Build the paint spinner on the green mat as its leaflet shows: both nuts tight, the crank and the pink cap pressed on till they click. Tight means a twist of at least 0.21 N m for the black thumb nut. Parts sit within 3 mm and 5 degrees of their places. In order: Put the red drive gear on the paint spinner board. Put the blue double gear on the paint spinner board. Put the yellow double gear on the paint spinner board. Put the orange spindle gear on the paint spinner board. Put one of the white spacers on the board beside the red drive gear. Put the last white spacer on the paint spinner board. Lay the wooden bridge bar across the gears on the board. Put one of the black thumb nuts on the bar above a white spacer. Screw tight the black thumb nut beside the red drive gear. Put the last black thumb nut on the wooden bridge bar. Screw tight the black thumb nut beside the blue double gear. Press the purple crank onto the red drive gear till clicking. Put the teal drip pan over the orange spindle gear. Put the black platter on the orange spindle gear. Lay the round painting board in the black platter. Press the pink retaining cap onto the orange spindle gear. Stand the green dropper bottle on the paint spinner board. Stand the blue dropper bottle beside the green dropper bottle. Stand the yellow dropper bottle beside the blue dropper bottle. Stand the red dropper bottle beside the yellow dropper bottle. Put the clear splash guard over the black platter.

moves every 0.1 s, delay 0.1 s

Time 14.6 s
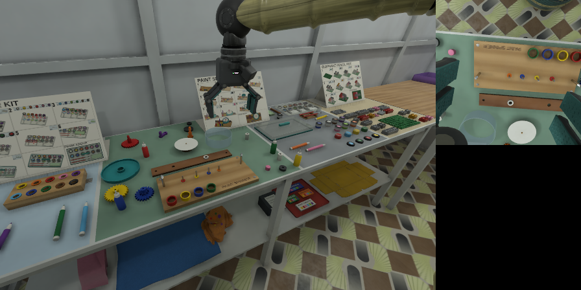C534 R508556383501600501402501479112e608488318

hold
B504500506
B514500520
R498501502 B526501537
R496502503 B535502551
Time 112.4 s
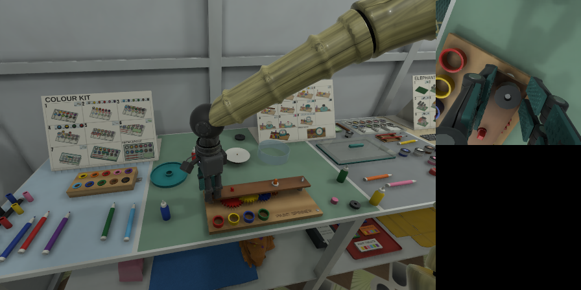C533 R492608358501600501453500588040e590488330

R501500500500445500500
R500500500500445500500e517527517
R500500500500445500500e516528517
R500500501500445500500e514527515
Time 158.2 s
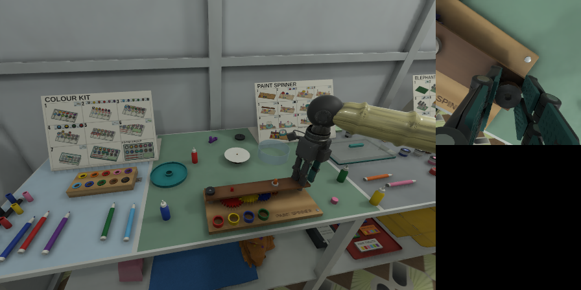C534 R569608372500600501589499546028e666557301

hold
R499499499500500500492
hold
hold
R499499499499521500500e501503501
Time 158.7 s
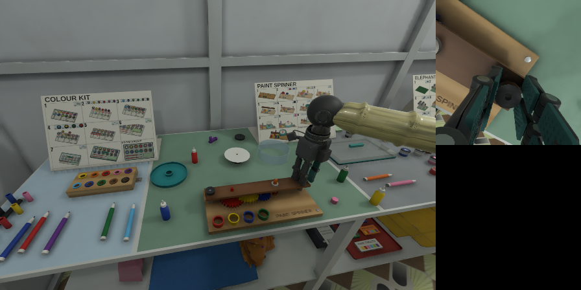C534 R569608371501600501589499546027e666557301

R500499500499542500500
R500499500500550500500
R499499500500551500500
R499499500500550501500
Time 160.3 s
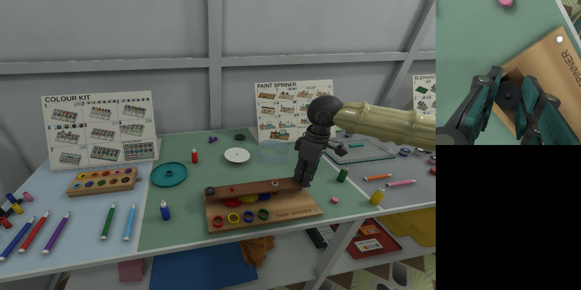C533 R569608371500600500427500432027e666555301

R500499501500551500500e501501499
R500499501501550500500
R500499500501550500500
R500499500500550500500
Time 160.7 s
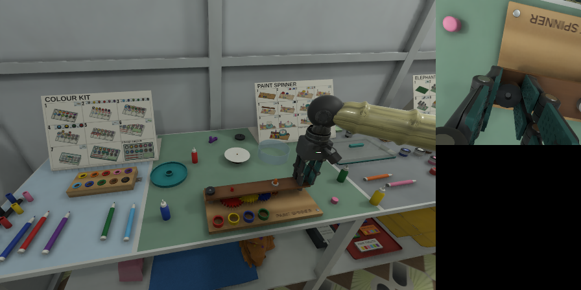C534 R569608371500600500400500501027e666554300

R499499500500550500500
R499499500500551500500
R499499500500551500500e500499500
R499499500500550500500
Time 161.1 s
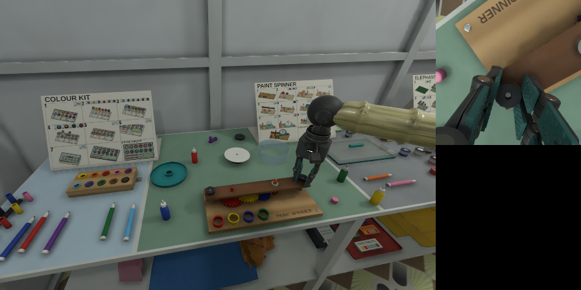C534 R569608371500600501435500576027e666552300

R499499500500549500500
R499499500500544500500
R499499500500534500512
R499499500500521500500
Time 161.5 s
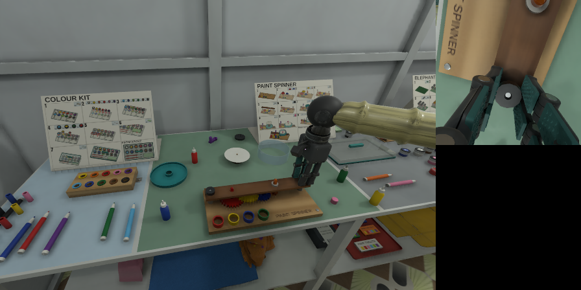C534 R569608371500600501489499599027e666551300

R499499500500509500500e501502500
hold
hold
hold
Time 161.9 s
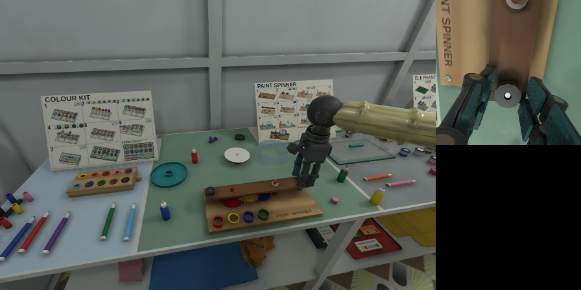C534 R569608371500600501502499600039e666551300

R500499499500496500500
R500499499500479500500
R500500500500460500500
R500500500501452500500
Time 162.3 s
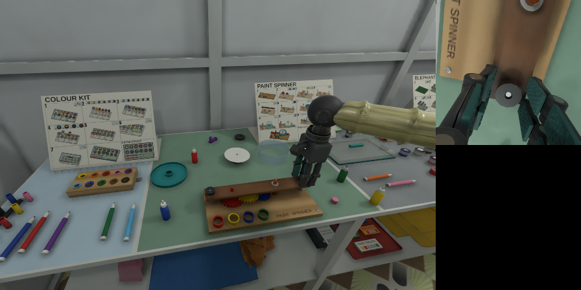C534 R569608371500600501480499598039e666551299

R500500500501450500500e501505500
R500499500500450499500
R499499500500449499500e500505503
R499499500500450500500
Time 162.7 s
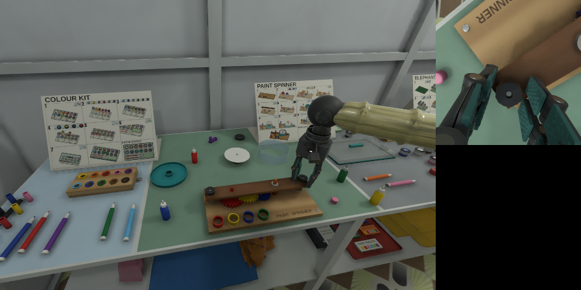C534 R569608371500600501413500549039e666553300

R500500499500450500500
R500500500500450500500
R499500500500450500500
R500500500500450500500
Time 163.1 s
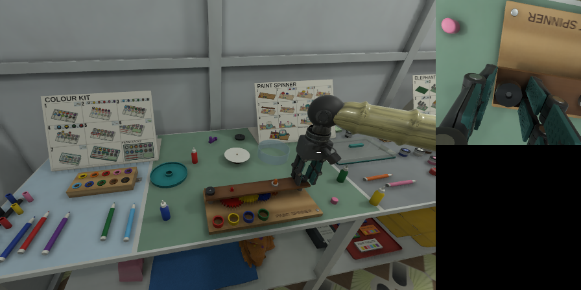C534 R569608371500600501401500486039e666554300

R500499500500450500500
R499499500501450500500e500504501
R499499500501450500500
R500500500500450500500
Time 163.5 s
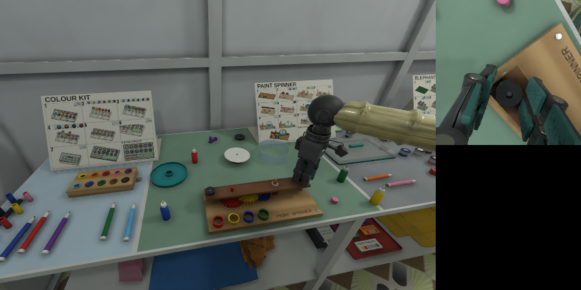C534 R569607371500600501446500416039e666555300

R500500500500450499500
R499500500500450499500
R499499500500450500500e500504502
R499499500500450500500
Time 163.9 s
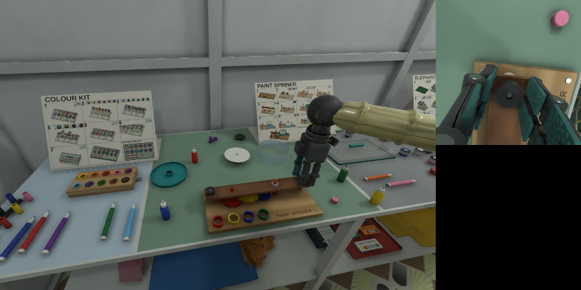C534 R569607372500600500518500402039e666556301

R499500499500450500500
R499499499500450500500
R499499500500450500500
R499500500500450500500
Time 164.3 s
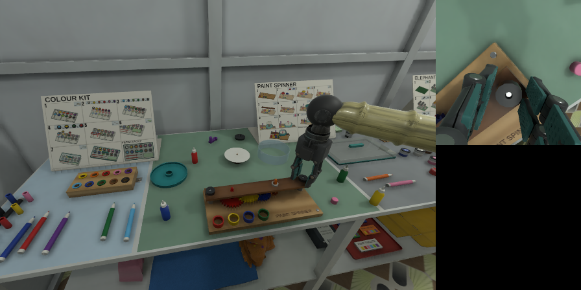C534 R569608372501600500575500434039e666556301

R499500500500450500500e502505500
R499499499500449500500
R500500499500450500500
R500500500500457500500
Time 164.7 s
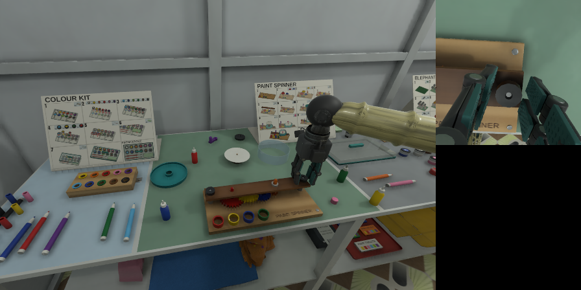C534 R569608371501600501599499513039e666557301

R499499500500466500500
R499499500500479500500
R499500499500491500500
hold
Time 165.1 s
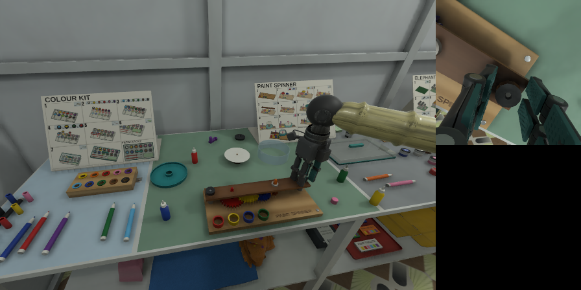C534 R569608371501600501589499546039e666557301

R500500500500500500481
hold
hold
hold
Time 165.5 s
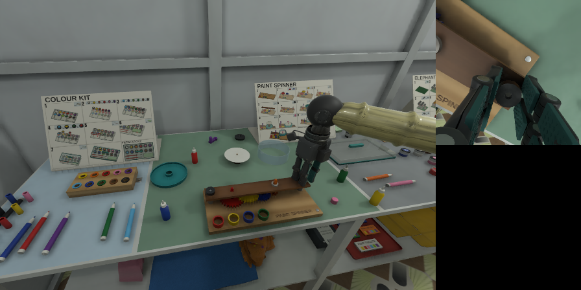C534 R569608371500600501589499546027e666558301

hold
hold
R499499500500521500500
R499499500500543500500
R499499500500550500500e500500500
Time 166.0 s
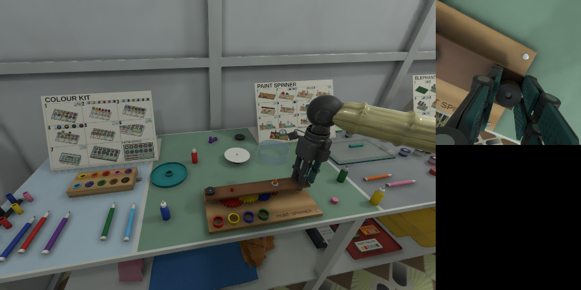C534 R569608371500600501599499516027e666557301

R499499500500550500500
R499499500500550500500
R499499500500550500500
R499499500500550500500
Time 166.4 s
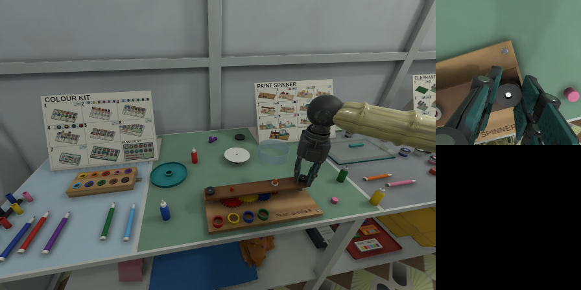C534 R569608371500600501583500444027e666556301

R499499500500550500500e500500500
R499499500500550500500
R499499500500550500500
R499499500500550500500
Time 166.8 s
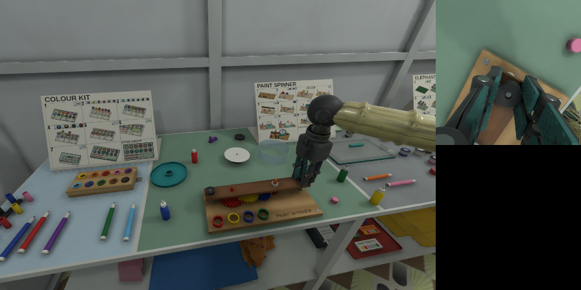C534 R569607371500600501531500405027e666556301

R499499500500550500500
R499499500500550500500e500499500
R499499500500550500500
R499499500500550500500
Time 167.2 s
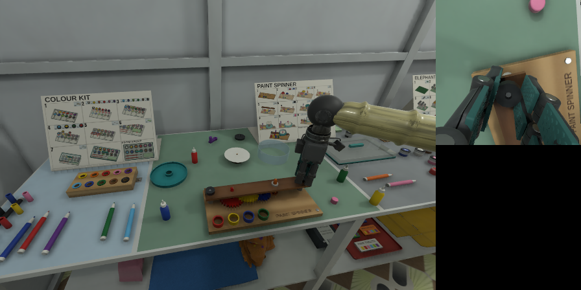C534 R569608371500600501449501414027e666555300

R499499500500550500500
R499499500500550500500e500500500
R499499500500551500500
R499499501500551500500
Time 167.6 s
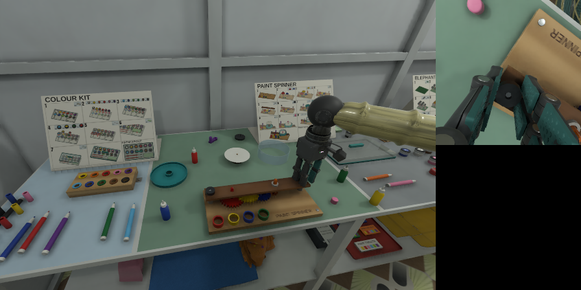C534 R569608371500600501404501473027e666554300

R499499501500550500500
R499499501500550501500
R499499500500550501500e501499498
R499499500500551500500
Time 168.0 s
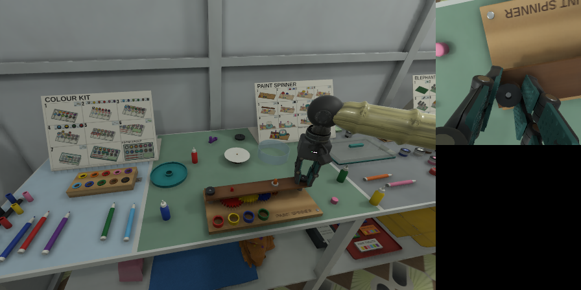C534 R569608371500600501407500538027e666553300

R499499500500550500500e500500500
R499499500500550500500
R499499500500550500500
R499499500500544500500
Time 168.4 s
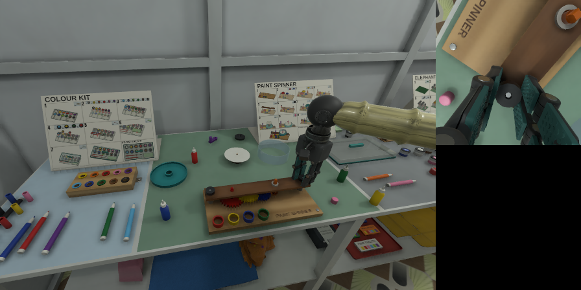C534 R569608371500600501459500591027e666552300

R499499500500534500512
R499499500500521500500
hold
R500500500500502500500
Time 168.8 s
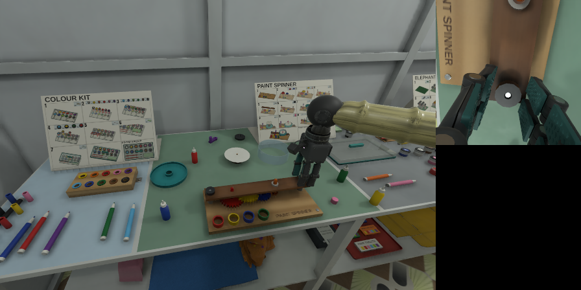C534 R569608371500600501501499600039e666550299

hold
hold
hold
R499499499500478500500e501505501
R499499499500457500500
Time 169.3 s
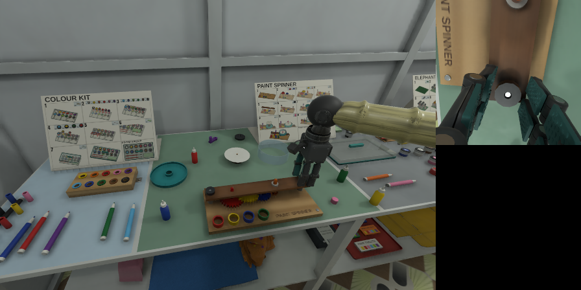C534 R569608371500600501498499600039e666551300

R500500500500450500500
R500500500501450500500
R500499500501450500500
R500499500500450500500e501505501
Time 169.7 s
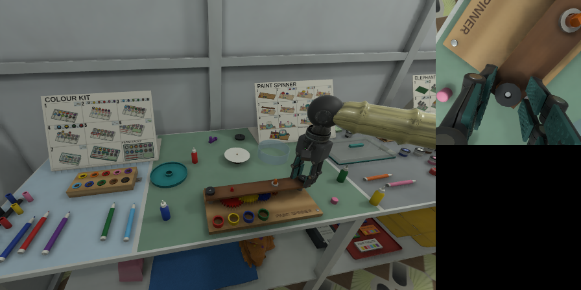C534 R569608371500600501438499578039e666552299

R500500500500450499500
R500500500500450499500
R499499500500450500500
R499499500500450500500
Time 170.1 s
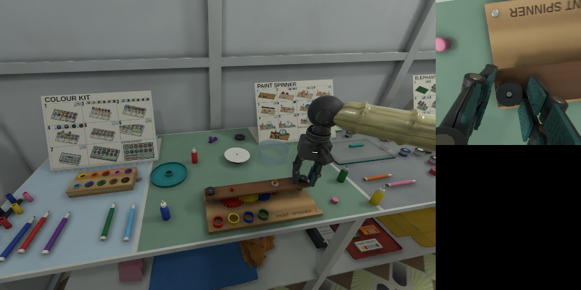C534 R569608371500600501400500504039e666553300

R500500500500450500500e501506501
R500500500500450500500
R500500500500450500500
R499499500500450500500
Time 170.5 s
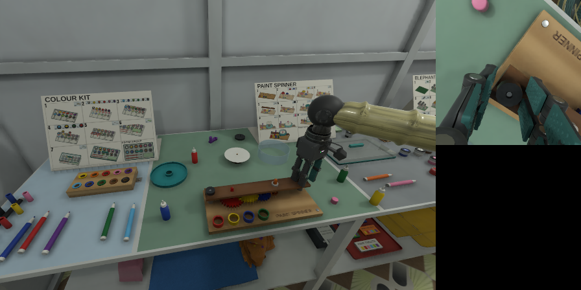C534 R569608371500600500418500442039e666555300

R499499499501450500500
R499500500501450500500
R500500500500450500500e500504502
R499499500500450500500
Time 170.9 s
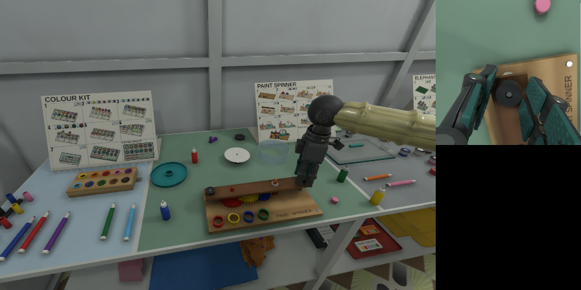C533 R569608372500600501490501401039e666556301

R499499500500450500500
R499499500501450500500
R499499500501450500500
R499500499500450500500
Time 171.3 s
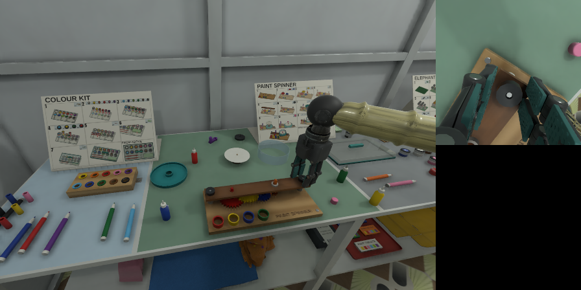C534 R569608372500600501561501421039e666556301

R499500499500450499500e500504502
R499499500500450500500
R500500500500450500500
R500500499500450500500
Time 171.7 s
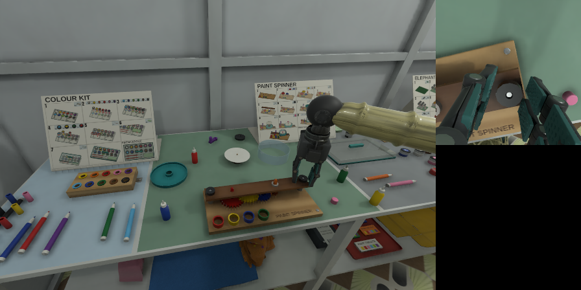C534 R569608372500600500599500484039e666557301

R499500499500456500500
R499499500500466500500
R499499500500479500500
hold
